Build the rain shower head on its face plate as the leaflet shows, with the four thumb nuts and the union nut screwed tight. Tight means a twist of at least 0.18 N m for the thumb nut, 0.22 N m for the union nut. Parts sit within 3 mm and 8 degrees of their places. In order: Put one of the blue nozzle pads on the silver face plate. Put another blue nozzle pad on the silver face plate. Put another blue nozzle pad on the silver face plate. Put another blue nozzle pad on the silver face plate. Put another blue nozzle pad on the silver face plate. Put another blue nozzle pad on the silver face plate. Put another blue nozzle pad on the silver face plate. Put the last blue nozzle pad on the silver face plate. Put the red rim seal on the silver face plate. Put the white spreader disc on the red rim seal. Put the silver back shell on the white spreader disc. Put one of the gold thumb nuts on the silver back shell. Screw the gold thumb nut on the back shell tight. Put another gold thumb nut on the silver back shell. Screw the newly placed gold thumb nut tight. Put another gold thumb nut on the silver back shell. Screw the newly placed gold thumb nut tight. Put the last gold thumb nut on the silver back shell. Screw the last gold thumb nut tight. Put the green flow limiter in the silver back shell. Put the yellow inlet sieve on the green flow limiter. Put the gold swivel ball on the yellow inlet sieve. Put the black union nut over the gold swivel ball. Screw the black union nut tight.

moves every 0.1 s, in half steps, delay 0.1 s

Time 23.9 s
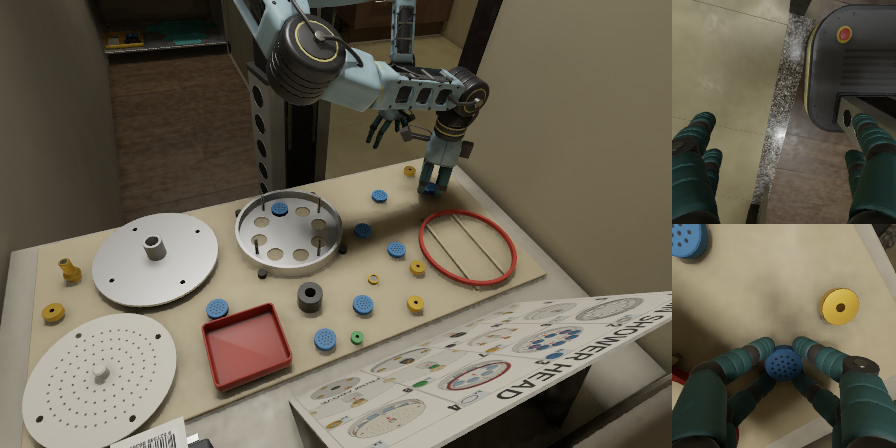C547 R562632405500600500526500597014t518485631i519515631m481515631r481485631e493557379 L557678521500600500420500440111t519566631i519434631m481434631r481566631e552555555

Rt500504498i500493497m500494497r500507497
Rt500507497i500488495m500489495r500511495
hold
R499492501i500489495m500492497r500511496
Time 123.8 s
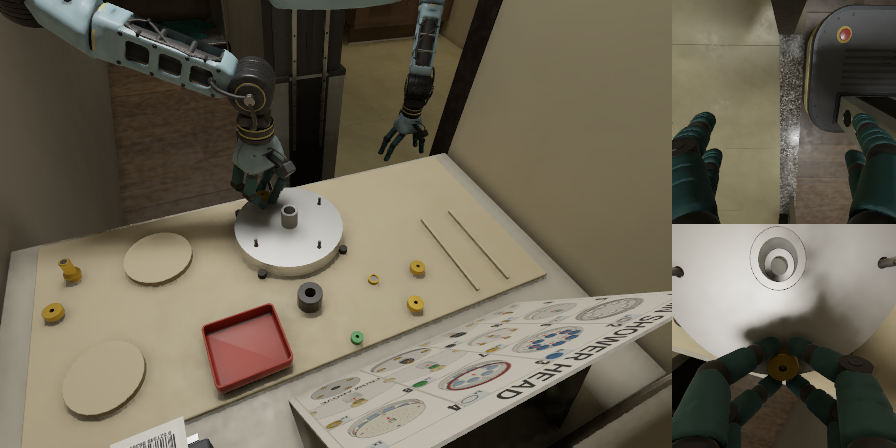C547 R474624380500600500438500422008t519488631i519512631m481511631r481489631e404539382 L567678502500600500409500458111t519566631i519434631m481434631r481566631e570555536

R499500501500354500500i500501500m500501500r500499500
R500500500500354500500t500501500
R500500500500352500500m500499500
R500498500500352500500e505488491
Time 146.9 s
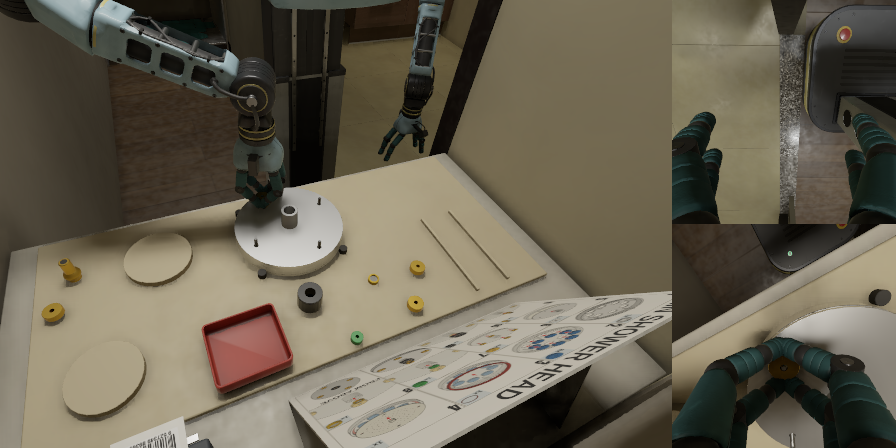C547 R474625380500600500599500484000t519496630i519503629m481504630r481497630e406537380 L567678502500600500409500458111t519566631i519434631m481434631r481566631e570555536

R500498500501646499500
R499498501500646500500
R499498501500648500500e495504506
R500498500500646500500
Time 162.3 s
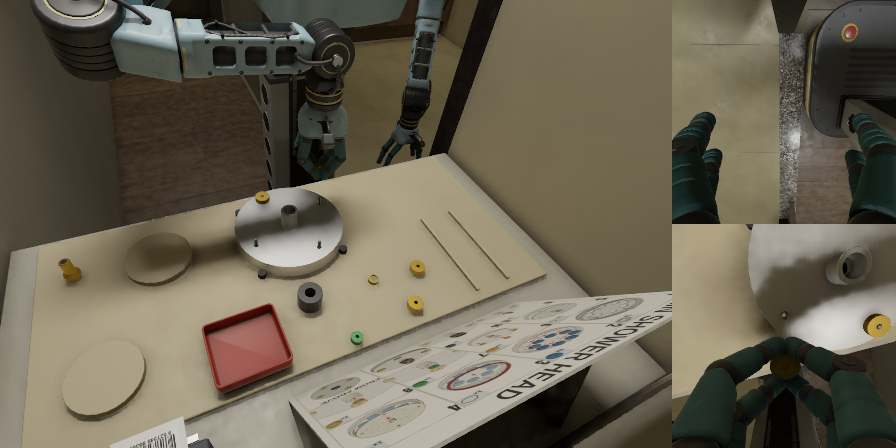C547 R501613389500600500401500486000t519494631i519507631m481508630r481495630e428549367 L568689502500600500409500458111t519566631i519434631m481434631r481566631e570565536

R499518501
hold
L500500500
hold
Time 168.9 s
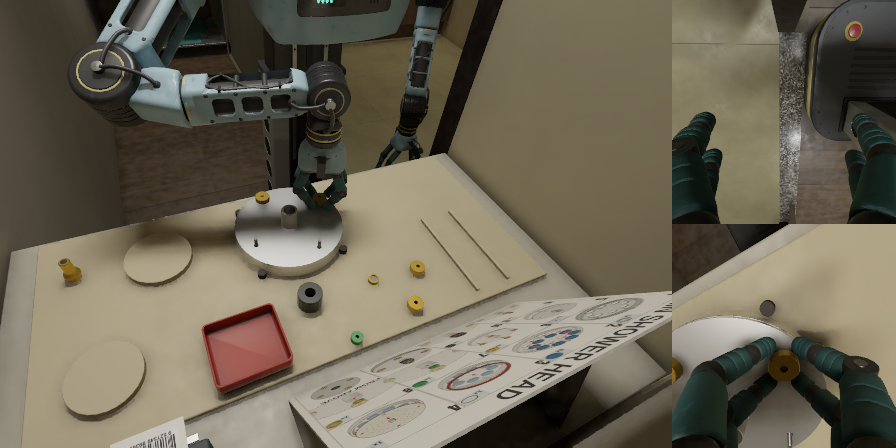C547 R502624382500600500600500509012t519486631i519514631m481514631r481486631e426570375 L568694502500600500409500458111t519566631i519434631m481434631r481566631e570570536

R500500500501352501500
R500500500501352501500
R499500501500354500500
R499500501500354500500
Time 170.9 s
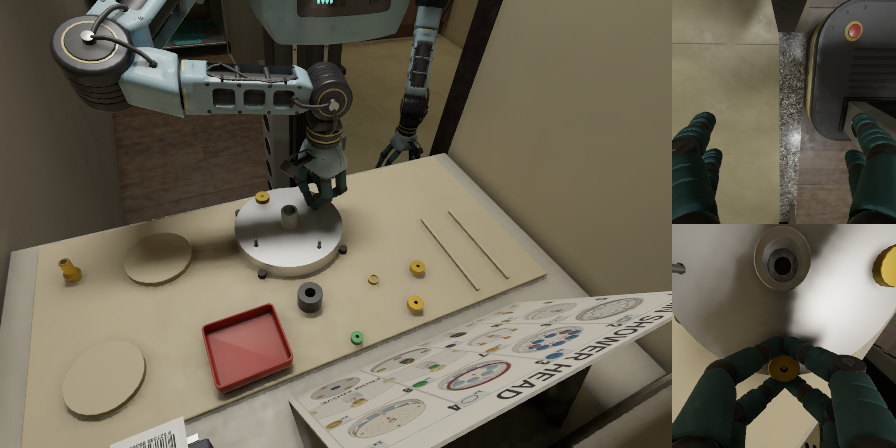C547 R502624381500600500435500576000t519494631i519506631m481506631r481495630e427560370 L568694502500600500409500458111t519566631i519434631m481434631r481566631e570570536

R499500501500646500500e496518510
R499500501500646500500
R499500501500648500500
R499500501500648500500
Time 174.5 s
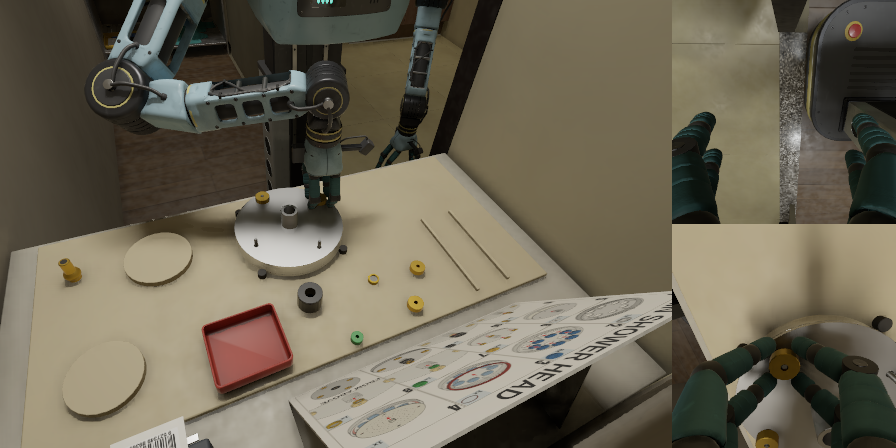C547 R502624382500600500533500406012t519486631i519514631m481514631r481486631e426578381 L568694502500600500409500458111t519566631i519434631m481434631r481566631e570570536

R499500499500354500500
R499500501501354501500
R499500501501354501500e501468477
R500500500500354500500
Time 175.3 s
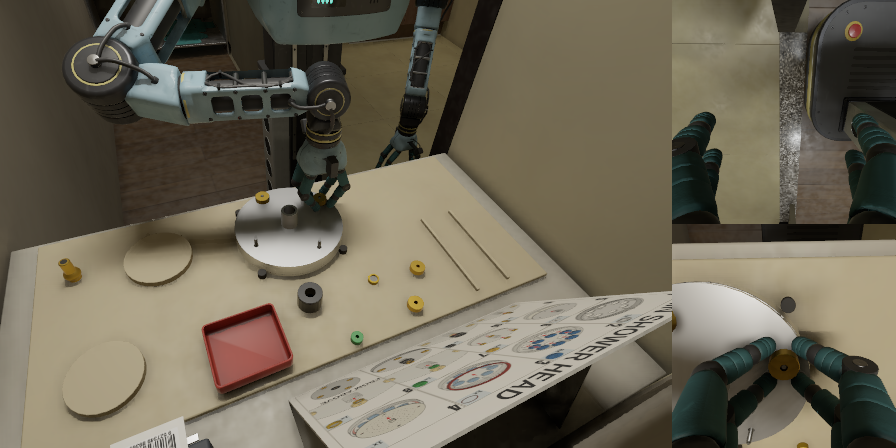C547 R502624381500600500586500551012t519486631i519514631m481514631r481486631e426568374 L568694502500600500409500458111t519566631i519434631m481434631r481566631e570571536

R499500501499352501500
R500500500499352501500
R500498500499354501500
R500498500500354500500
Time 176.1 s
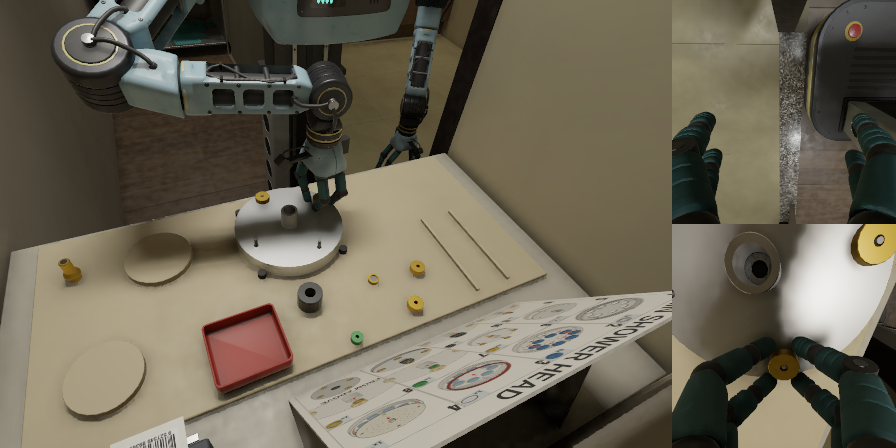C547 R502624382500600500433500575012t519486631i519514631m481514631r481486631e427560369 L568694502500600500409500458111t519566631i519434631m481434631r481566631e570570536

R500500500500362500500t500505500i500495500m500495500r500505500
R500500500500402500500i500495500m500495500r500505500
R499502501500456500500t500499500i500495500m500495500r500505500
R499500501500532500500t500501500i500499500m500497500r500501500
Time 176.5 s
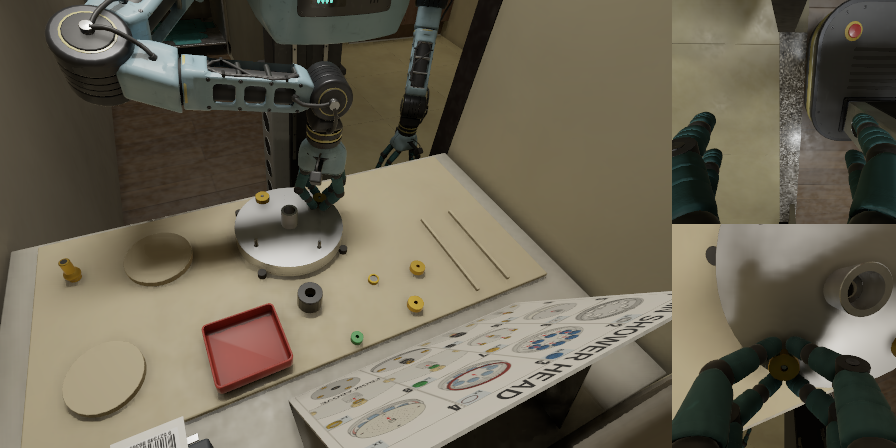C547 R502624381500600500400500504001t519491631i519509631m481509631r481491631e428556368 L568694502500600500409500458111t519566631i519434631m481434631r481566631e570570536

R499500501500592500500t500504499i500494497m500495498r500506497
R500500500500630500500t500508497i500489495m500491495r500511495
R500500500500644500500t500509496i500487493m500488493r500513493
R500500500500646500500i500488494m500488494
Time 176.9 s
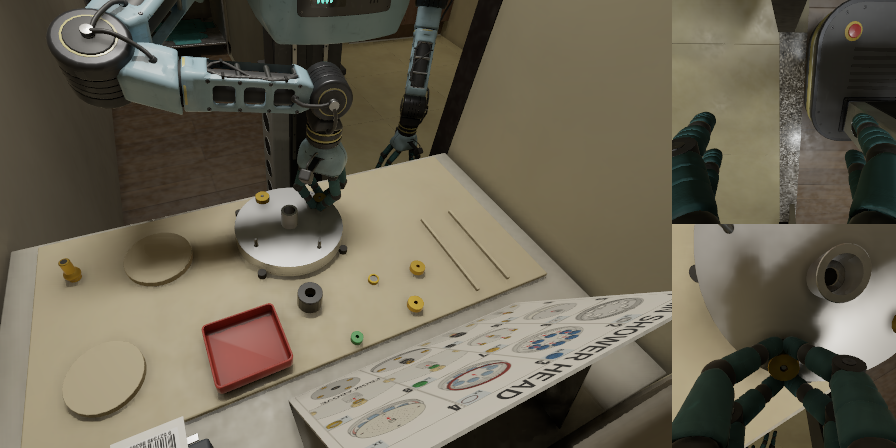C547 R502624381500600500409500540000t519493631i519506631m481507631r481494631e428558369 L568694502500600500409500458111t519566631i519434631m481434631r481566631e570570536

R499498501500648500500
R499498501500648500500t500508497
R499498501500646500500r500511495e498516509
R499500501500646500500
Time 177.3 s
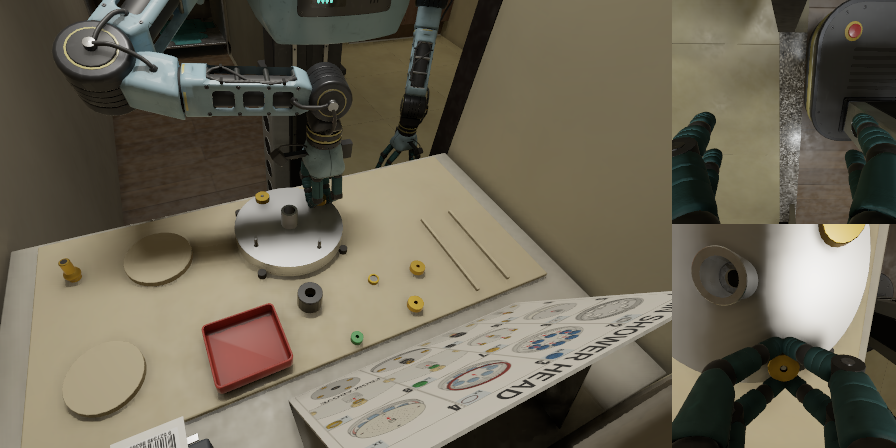C547 R502624381500600500473500596000t519493630i519505630m481506630r481495630e427562371 L568694502500600500409500458111t519566631i519434631m481434631r481566631e570570536

R500500500500646500500
R499498501500648500500
R497498500500646500500
R499498501500646500500
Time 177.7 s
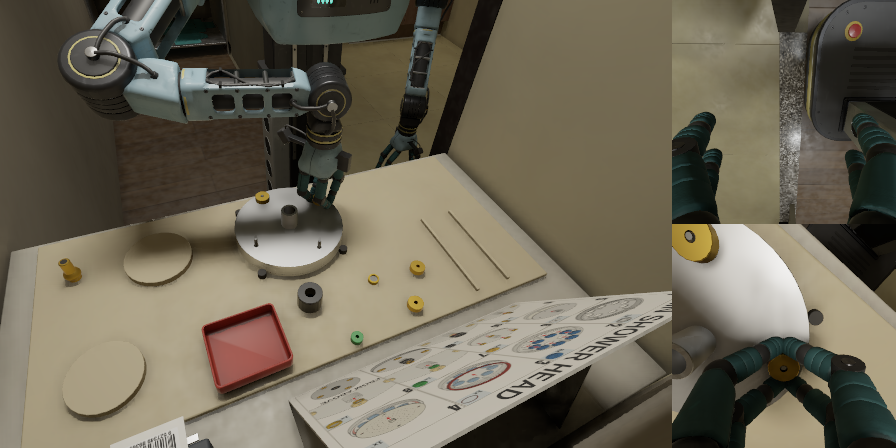C547 R502624381500600500557500582000t519494631i519505630m481506630r481495630e426566372 L568694502500600500409500458111t519566631i519434631m481434631r481566631e570570536

R499500501500646500500
R499500501500648500500
R499498501500648500500
R500498500500646500500
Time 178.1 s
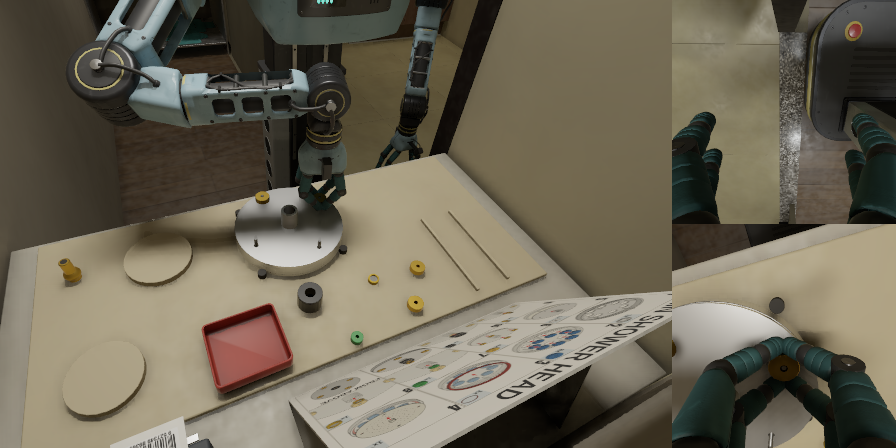C547 R502624381500600500600500508000t519494631i519505630m481507631r481495630e426571375 L568694502500600500409500458111t519566631i519434631m481434631r481566631e570570536

R499498501500646500500e498522517
R499500501499646499500
R499498501499646499500
R499498501499646499500
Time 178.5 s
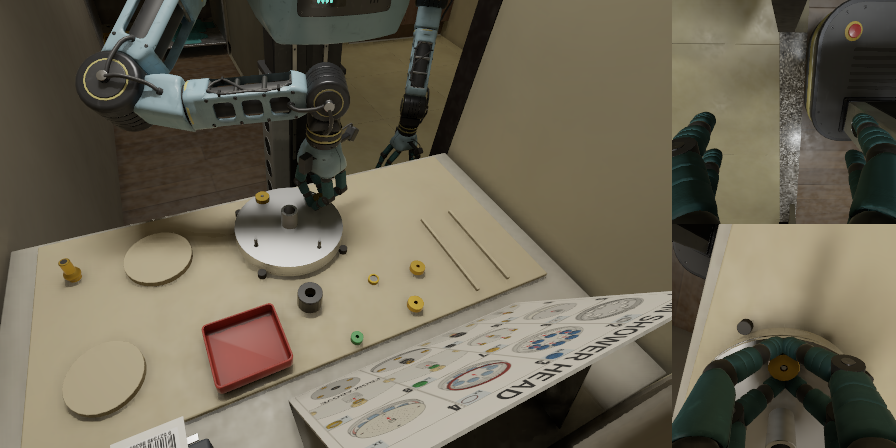C547 R502624381500600500569500428000t519494631i519505630m481507631r481495630e426575379 L568694502500600500409500458111t519566631i519434631m481434631r481566631e570570536

R499498501500648500500
R500498500500648500500
R500498500500648500500
R499500501499646499500e507534531
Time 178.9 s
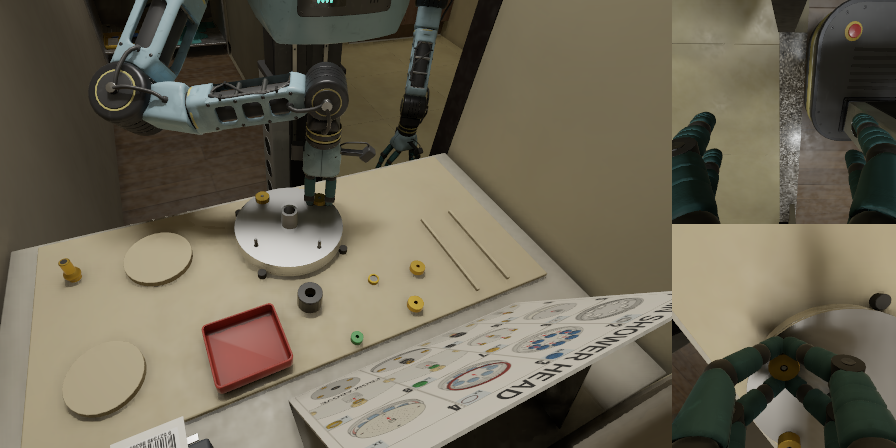C547 R502624381500600500488500401000t519494631i519505630m481507631r481495630e426581384 L568694502500600500409500458111t519566631i519434631m481434631r481566631e570570536

R499500501499638499500
R499498501500598500500t499502498i500496497m500495497r500504497
R499496501t499495500i500505500m500504500r500496500
R500496500499516501500t499491501i500511502m500510501r500490501
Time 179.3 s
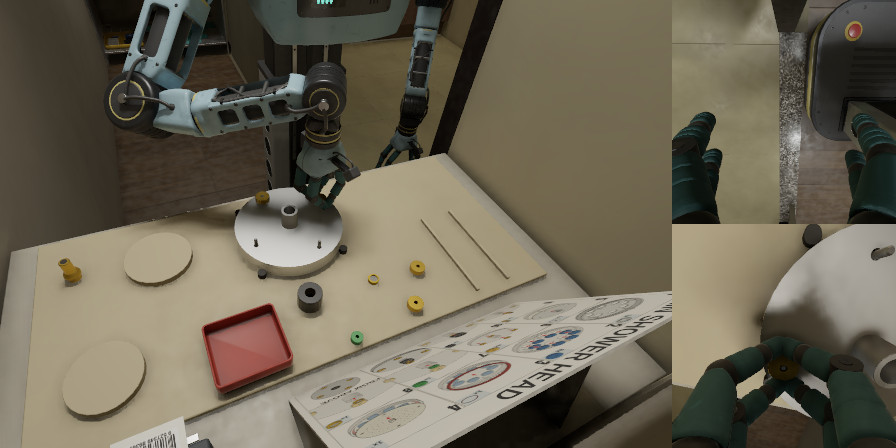C547 R502624381501600500420500440000t519496630i519502629m481504629r481497629e428587389 L568694502500600500409500458111t519566631i519434631m481434631r481566631e570571537

Rt500490502i500512503m500510502r500489502
Rt500492502i500511503m500509502r500489502
Rt500497500i500506501m500504501r500492501
Rt500501500i500501500m500501500r500498500
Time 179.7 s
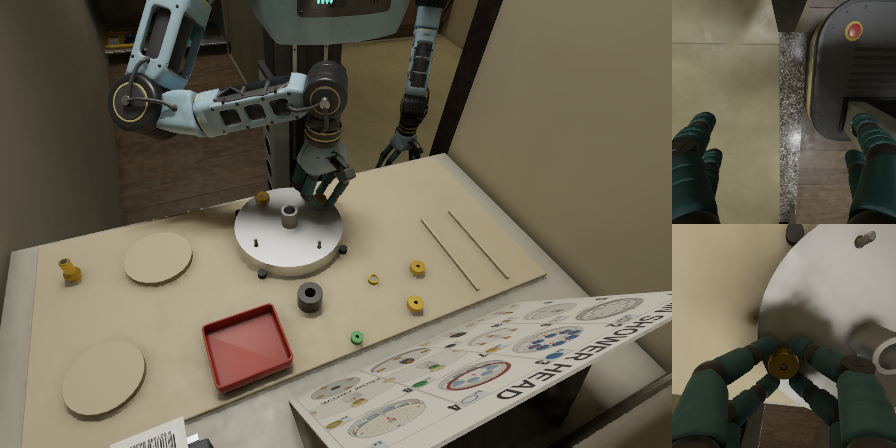C547 R502624381500600499416500446012t519485631i519513631m481513631r481487631e428587389 L568694502500600500409500458111t519566631i519434631m481434631r481566631e570571537

R499500501500492500500r500501500
R499500501500450500500t500501500
R499500501500404500500r500502500
R500500500500370500500
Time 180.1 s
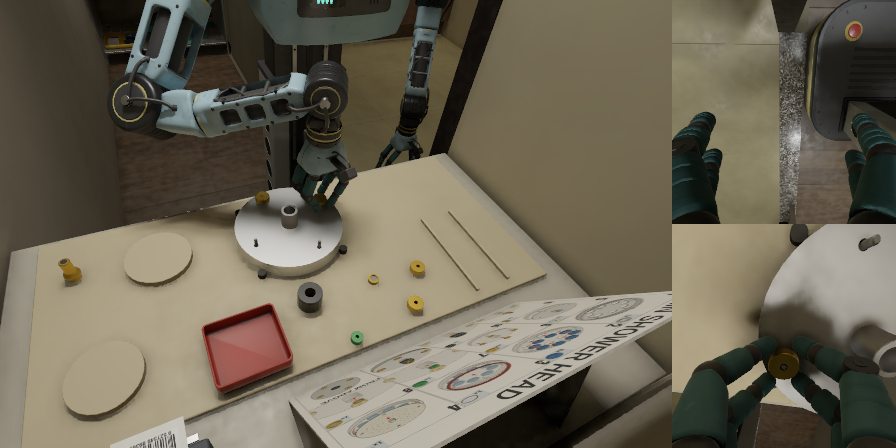C547 R502624382500600499421500439012t519486631i519515631m481514631r481485631e428587389 L568694502500600500409500458111t519566631i519434631m481434631r481566631e570571537

R499500499500358500500
R499500499500354500500
R497500500501354501500e491460468
R499498501501354501500
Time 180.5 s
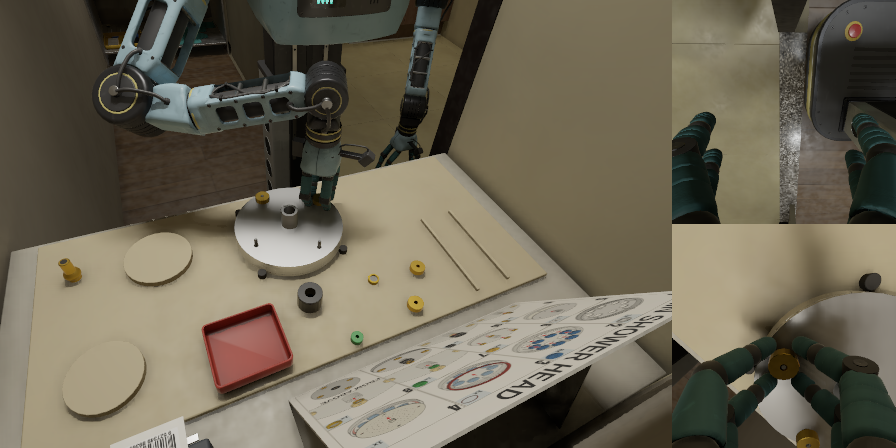C547 R502624381500600499490499401012t519486631i519515631m481514631r481486631e426581383 L568694502500600500409500458111t519566631i519434631m481434631r481566631e570571537

R500498500501354501500
R500498500501354499500
R500500500501354499500
R500500500500354500500
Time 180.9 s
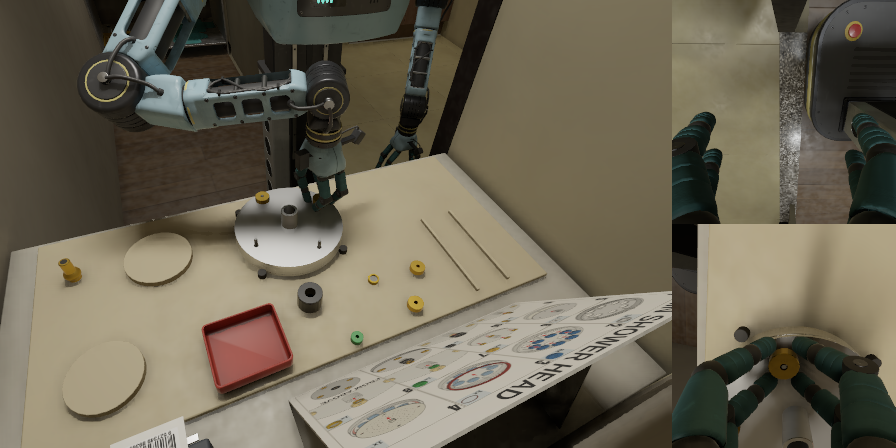C547 R502624382500600500570500429012t519486631i519515631m481514631r481486631e426575378 L568694502500600500409500458111t519566631i519434631m481434631r481566631e570570536

R499500499500354500500
R500498500501354501500
R499498501501354501500
R499500501499354501500
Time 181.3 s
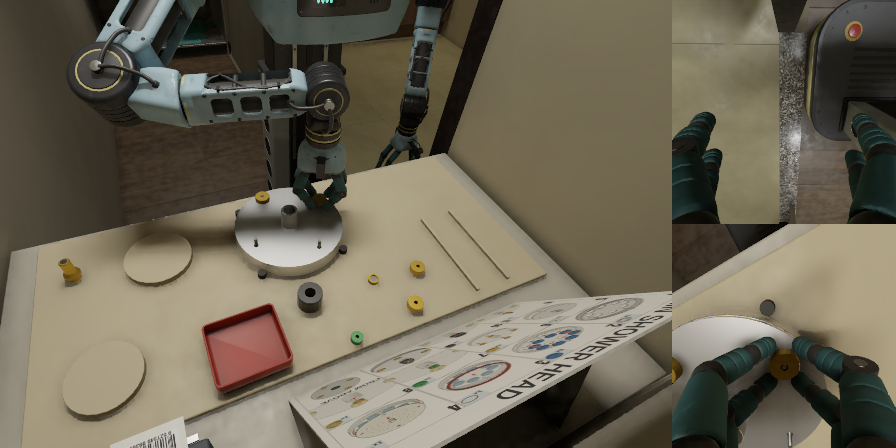C547 R502624381500600500600499509012t519486631i519515631m481514631r481486631e426570375 L568694502500600500409500458111t519566631i519434631m481434631r481566631e570570536

R499500501500354500500
R500500500500352500500e505472483
R500498500500354500500
R500498500500354500500
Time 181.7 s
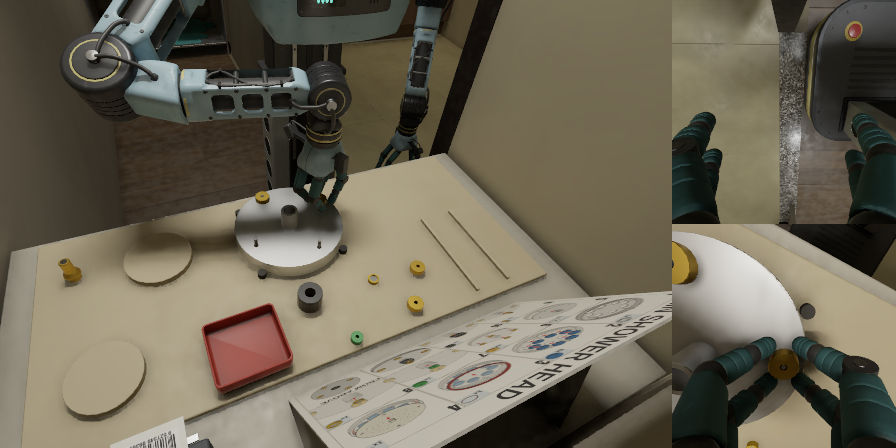C547 R502624382500600501556500583012t519486631i519515631m481514631r481486631e426566373 L568694502500600500409500458111t519566631i519434631m481434631r481566631e570570536

R499500501500354500500
R499500501500354500500
R500500500500354500500
R499498499500354500500
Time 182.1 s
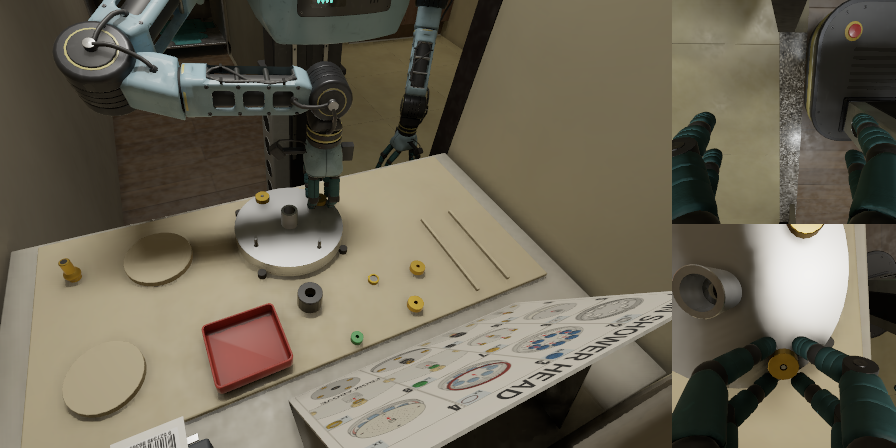C547 R502624382500600500472499596012t519486631i519515631m481514631r481486631e427562370 L568694502500600500409500458111t519566631i519434631m481434631r481566631e570570536

R500498500500352500500t500505500i500494500m500495500r500505500
R499498501499352499500e505472488
R499500501499362499500t500505500i500494500r500505500
R499500501499402499500t500505500i500494500m500495500r500505500
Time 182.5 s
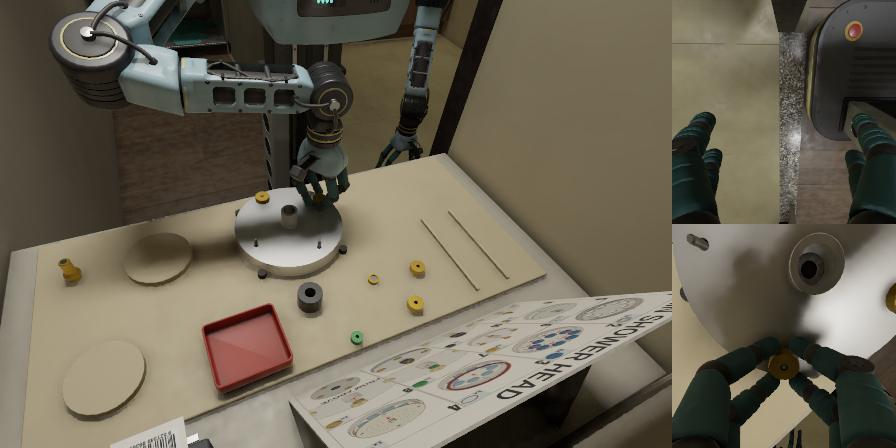C547 R502624381499600500408499539005t519490631i519511631m481511631r481489631e428558368 L568694502500600500409500458111t519566631i519434631m481434631r481566631e570570536

R500502500500458500500t500499500i500495500m500495500r500505500
R499502501500532500500t500498500i500499500m500495500r500500499
R499502501500594500500t500504499i500494498m500497499r500505498
R499500501500630500500t500508497i500490495m500492496r500510496
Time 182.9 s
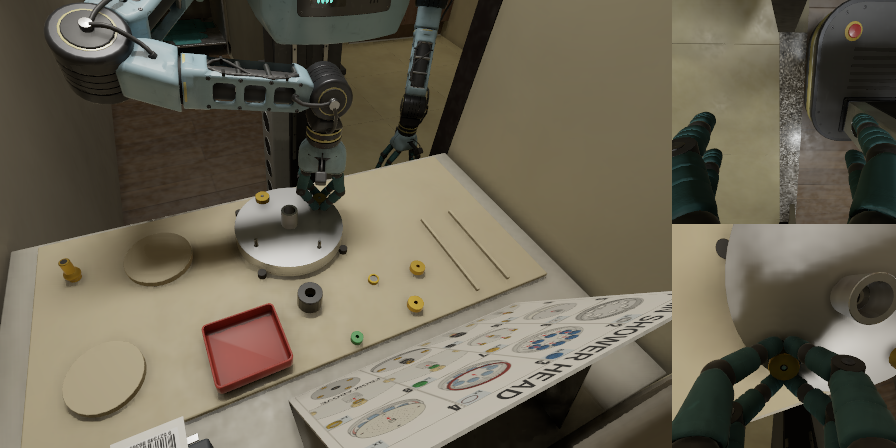C547 R502624381500600500400500505000t519491631i519507632m481507631r481492632e428556368 L568694502500600500409500458111t519566631i519434631m481434631r481566631e570570536

R500500500500644500500t500511496i500486493m500488493r500514494
R500500500500646500500
R500500500500646500500
R499500501500646500500
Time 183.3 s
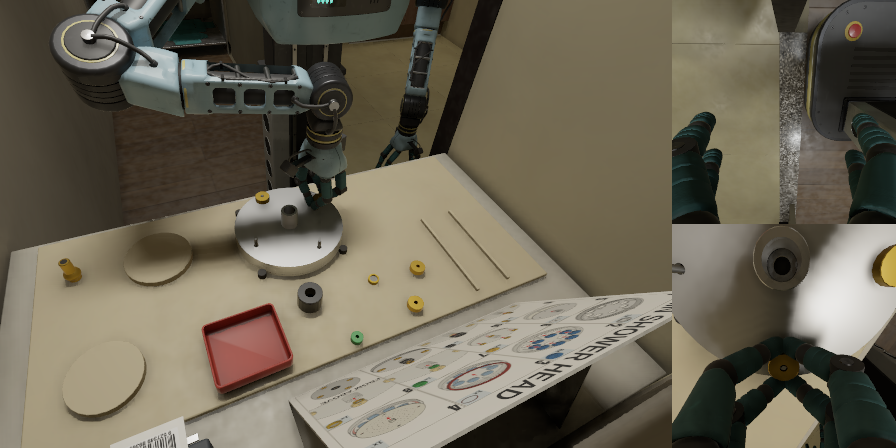C547 R502624381499600500435500576000t519494631i519505631m481507631r481495630e427560369 L568694502500600500409500458111t519566631i519434631m481434631r481566631e570570536

R499498501500646500500
R499498501500648500500
R500498500500648500500e495516509
R497498500500648500500
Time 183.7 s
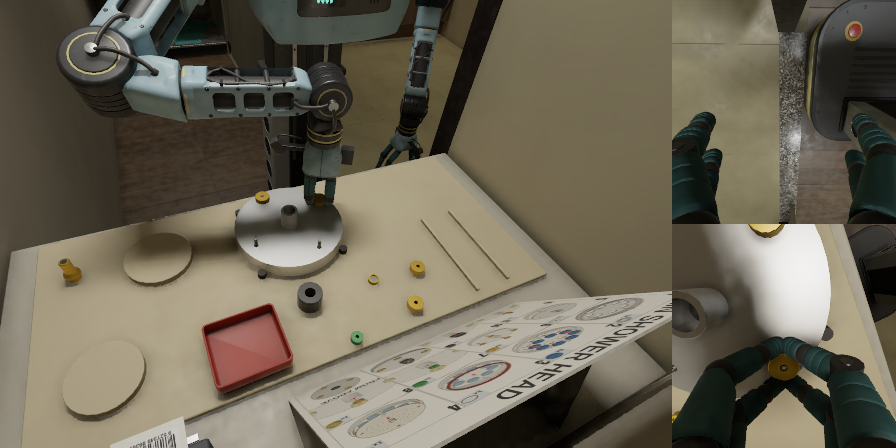C547 R502624382499600500517500599000t519494631i519505631m481507631r481495630e427564372 L568694502500600500409500458111t519566631i519434631m481434631r481566631e570570536

R499498501500646500500
R499500501500646500500
R499500501500646500500
R499498501499646499500
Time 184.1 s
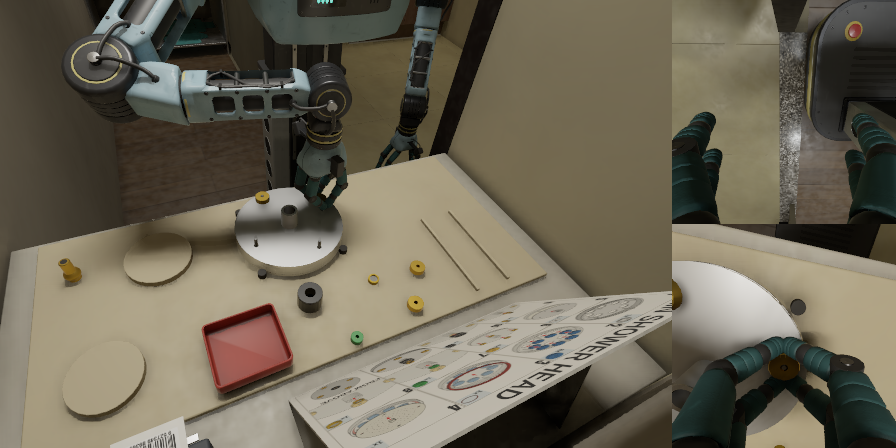C547 R502624381499600501587500549000t519494631i519505631m481507631r481495630e426568374 L568694502500600500409500458111t519566631i519434631m481434631r481566631e570570536

R499498501499646499500
R500498500499646499500
R500498500500648500500
R500500500500648500500
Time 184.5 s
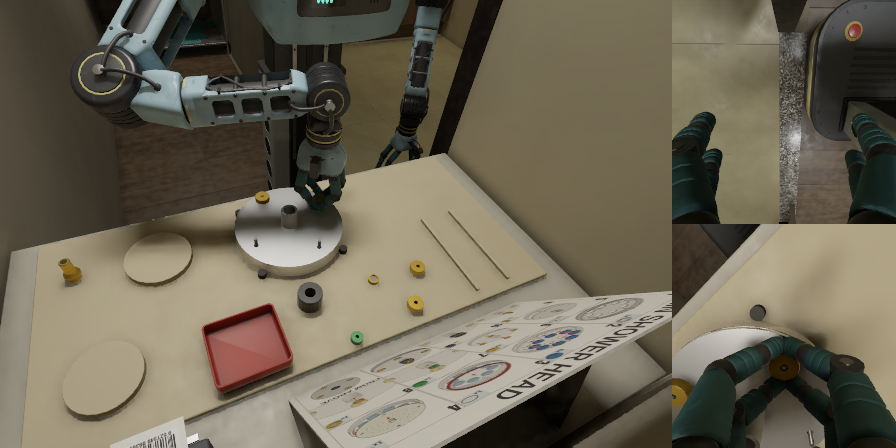C547 R502624381500600500594500465000t519494631i519505631m481507631r481495630e426573377 L568694502500600500409500458111t519566631i519434631m481434631r481566631e570570536

R497500500500648500500m500487494e498524520
R497498500499646499500
R499498501499646499500
R499498501499646499500
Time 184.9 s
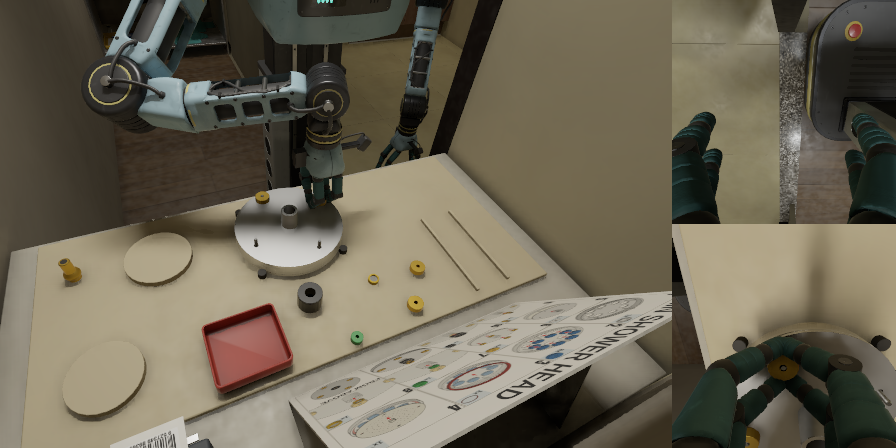C547 R502624381500600500531500405000t519496630i519503630m481507631r481495630e426577381 L568694502500600500409500458111t519566631i519434631m481434631r481566631e570570536

R499498501500646500500
R499498501500646500500
R499498501500638500500m500488494
R499498501499598499500t499503498i500495497m500492496r500506496
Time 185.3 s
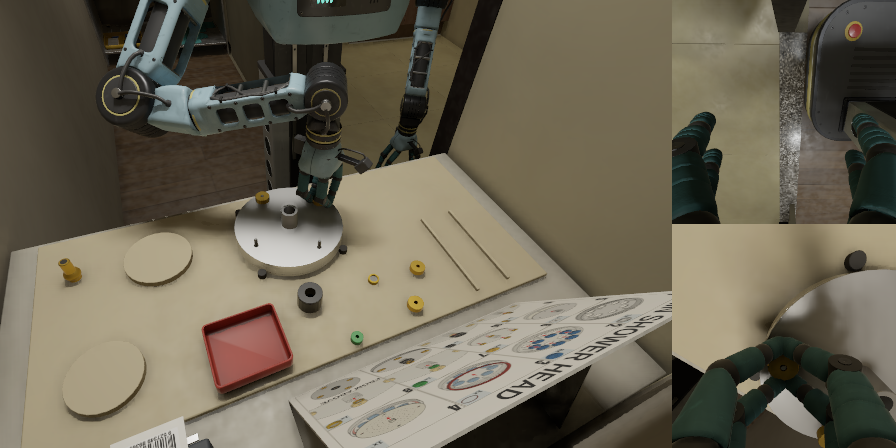C547 R502624381500600500447500415000t519496630i519503630m481507631r481495630e427584386 L568694502500600500409500458111t519566631i519434631m481434631r481566631e570570536

R499496501497552500500t499496500i500504500m500501499r500498499e503510508
Rt499491501i500510501m500506500r500492501
Rt500490501i500512501m500507500r500491501
Rt500491501i500511501m500506501r500491501
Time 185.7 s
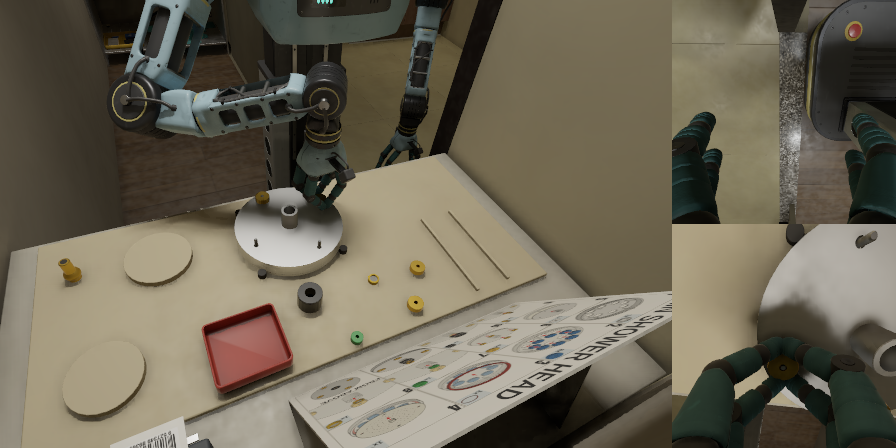C547 R502624381500600499416500446000t519492630i519506630m481509630r481493630e428587389 L568694502500600500409500458111t519566631i519434631m481434631r481566631e570571536

Rt500496501m500503501r500494501
Rt500499500i500501500r500498500
R500500500501492499500t500501500i500499500r500501500
R500500500500450500500t500502500
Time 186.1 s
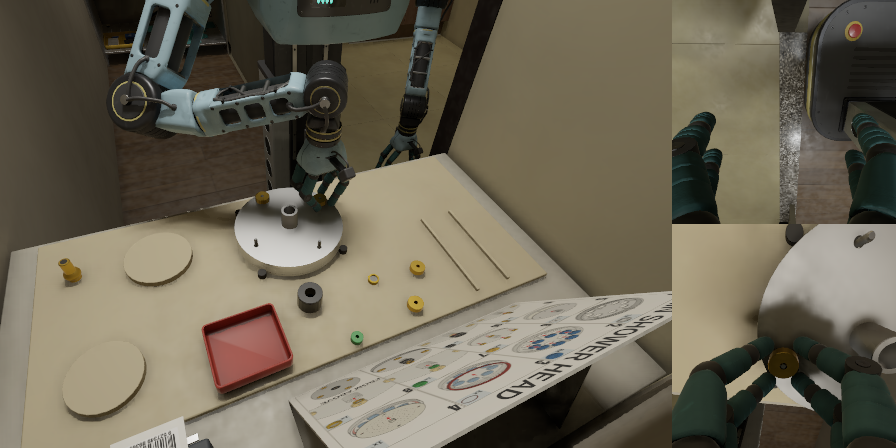C547 R502624381500600499416499446015t519484631i519516631m481514631r481485631e428587389 L568694502500600500409500458111t519566631i519434631m481434631r481566631e570570536

R500500500500404500500
R500500500500370500500
R497500500501358501500
R497500500501354501500
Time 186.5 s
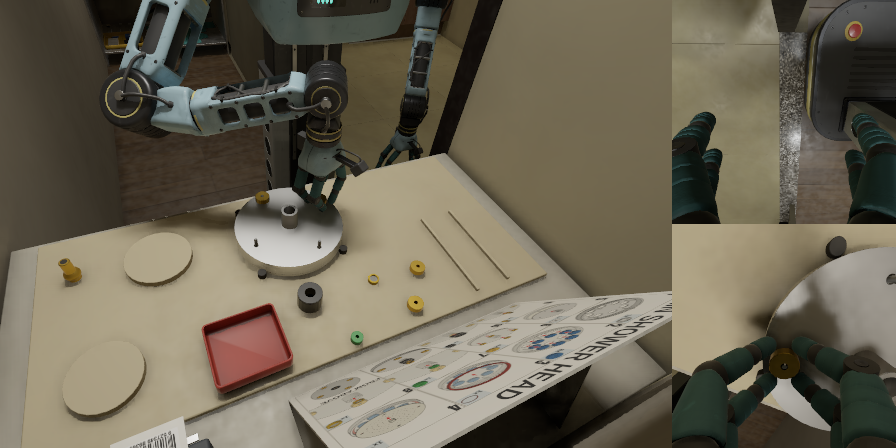C547 R502624381500600499448499414012t519486631i519514631m481514631r481486631e427584386 L568694502500600500409500458111t519566631i519434631m481434631r481566631e570571536

R497500500500354500500
R500500500500354500500
R500500500500354500500
R500500500501354501500e498464472
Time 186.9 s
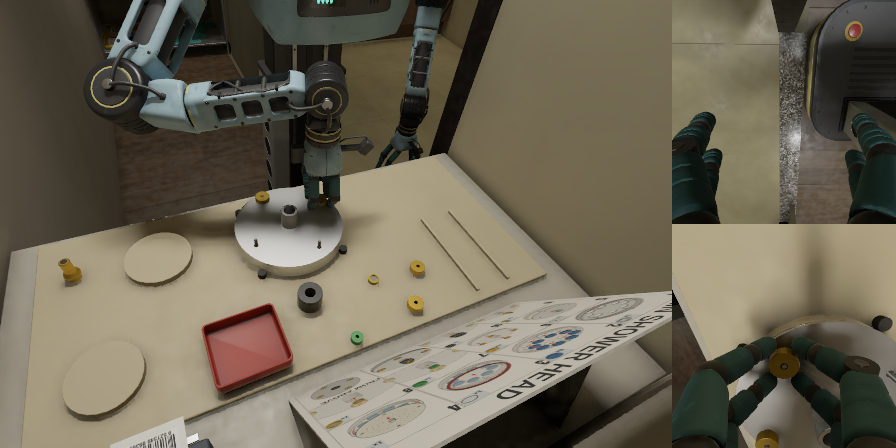C547 R502624382500600499533499406012t519486631i519514631m481514631r481486631e426578381 L568694502500600500409500458111t519566631i519434631m481434631r481566631e570571536

R499500501501354501500
R500498500501354501500
R499498499500354500500
R500498500500354500500
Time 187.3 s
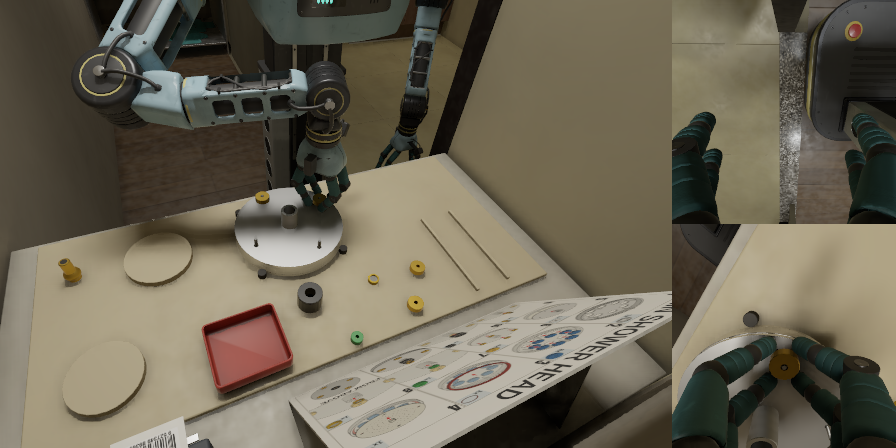C547 R502624382500600500594500466012t519486631i519514631m481514631r481486631e426572376 L568694502500600500409500458111t519566631i519434631m481434631r481566631e570570536

R500500500500352500500
R500500500500352500500
R499500501501354501500
R499498501500354500500
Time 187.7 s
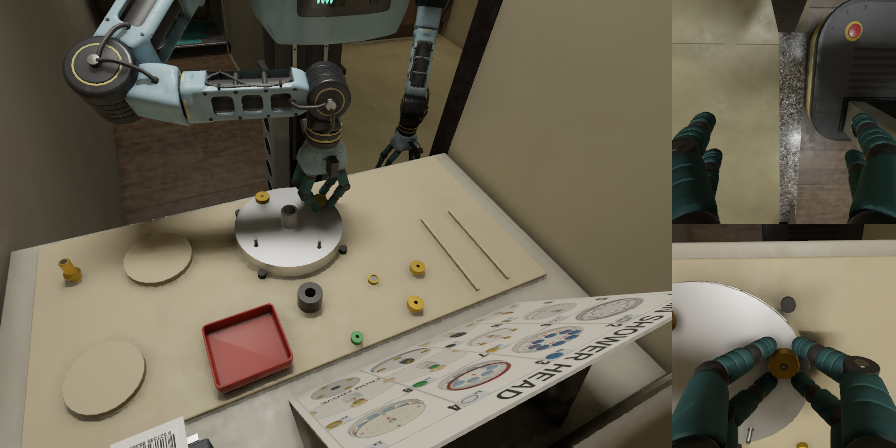C547 R502624381500600500586500551012t519486631i519514631m481514631r481486631e426568374 L568694502500600500409500458111t519566631i519434631m481434631r481566631e570571536

R499498501499354501500
R500500500500354500500
R500500500499354501500
R500500500500354500500e505472486
